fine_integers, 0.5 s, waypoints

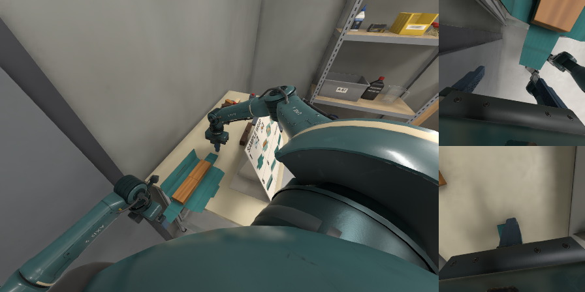R 514 -421 36, -1 -2 -100, -92 -39 2, 0. L 407 -6 36, 2 3 -100, -92 -40 -4, 110. Base. Head -42 44. Camera 90 -55 603, 54 -48 -69, -67 -74 0
51396,-42076,3648,25992,-17264,-32,0,40700,-573,3575,-25897,17041,-40,11000,0,0,0,-7305,7687

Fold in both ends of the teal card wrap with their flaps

50768,-42501,1436,25606,-17817,-58,28,41215,-719,1505,-25566,17535,-1,11000,-13,2,-3,-7305,7687
